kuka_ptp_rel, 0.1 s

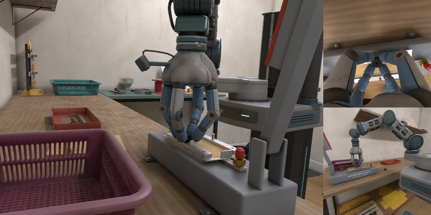R joints 33 -78 42 75 0 64 -163, 533 243 101, 0 0 -100, -89 -46 0, 23, tips 0 -22 158, 20 0 159, 0 20 159, -20 0 159. Torso joints 533. Camera 871 664 230, -54 -83 -15, -84 54 3

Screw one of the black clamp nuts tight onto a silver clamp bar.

PTP_REL {A1 -0.21, A2 0.22, A3 -0.39, A4 0.72, A5 0.00, A6 -0.43, A7 9.54}
GRIP(5.8)
SET_thumb({thumb_x 0.0, thumb_y 4.4, thumb_z -1.9})
SET_index({index_x -6.6, index_y 0.0, index_z -3.3})
SET_middle({middle_x 0.0, middle_y -6.3, middle_z -2.7})
SET_ring({ring_x 6.4, ring_y 0.0, ring_z -3.2})
